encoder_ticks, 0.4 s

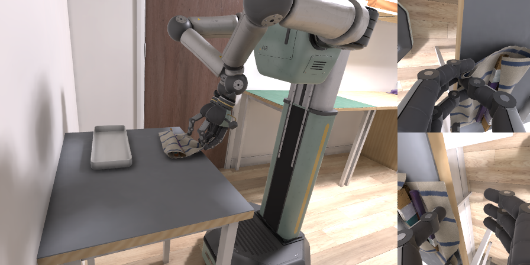R joints 87 8 -131 132 -77 -58 42, 376 -85 4, 53 8 -85, -85 5 -53, 52, tips 0 -34 145, 23 36 147, 0 36 147, -23 36 147. L joints 96 14 -122 128 -65 -34 21, 405 59 35, 35 -6 -93, 94 2 35, 0, tips 0 4 144, 23 5 144, 0 -12 150, -23 6 144. Torso joints 712. Base. Camera 759 764 380, -39 -85 -36, -92 38 9
3042,2139,556,3551,1174,1383,2523,52,0,-34,145,23,36,147,0,36,147,-23,36,147,3144,2209,655,3502,1307,1661,2282,0,0,4,144,23,5,144,0,-12,150,-23,6,144,712,0,0,2048

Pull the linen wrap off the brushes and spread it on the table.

3087,2233,623,3551,1254,1482,2344,55,0,-37,145,23,35,147,0,36,147,-23,35,147,3145,2209,656,3503,1306,1663,2283,0,0,-8,138,23,5,144,0,4,143,-23,6,144,711,0,0,2048
